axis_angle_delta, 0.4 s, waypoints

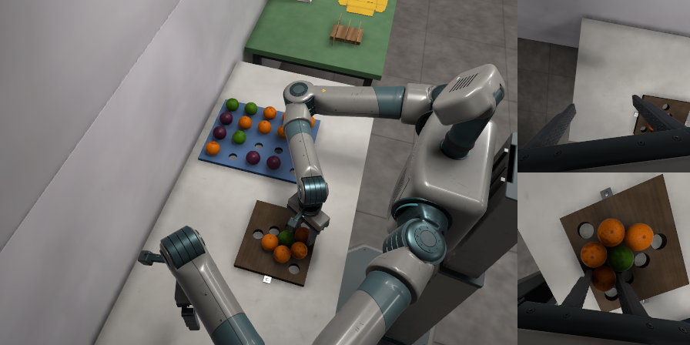R 343 124 842, 0 0 -100, 92 -40 0, 52. L 502 504 1073, 0 0 -100, 41 -91 0, 128. Camera 244 782 2079, 21 -54 -81, -92 -39 2

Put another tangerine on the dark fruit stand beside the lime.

right position: 0.0 0.0 -0.3; rotation: 0.61 -0.78 0.14 0.1; gripper: 5.0
left position: 0.0 0.0 0.0
